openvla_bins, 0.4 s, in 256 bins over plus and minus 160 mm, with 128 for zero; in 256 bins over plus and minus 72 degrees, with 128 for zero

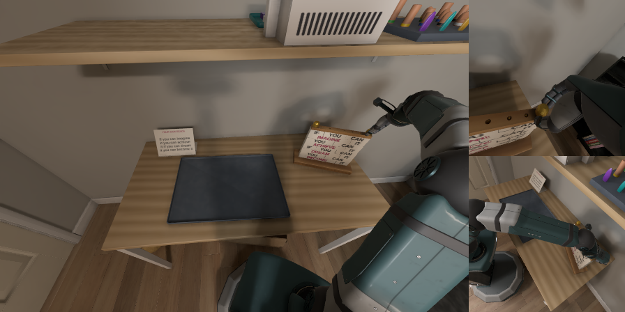R 583 -106 666, -15 48 86, 82 -43 38, 29, tips 15 24 124, 21 69 125, 4 69 125. Base. Head 26 49. Camera 1437, 0 -66 -75

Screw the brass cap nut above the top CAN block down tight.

127 114 108 128 128 128 166 128 115 128 129 142 128 129 141 128 128 128 128 128 128
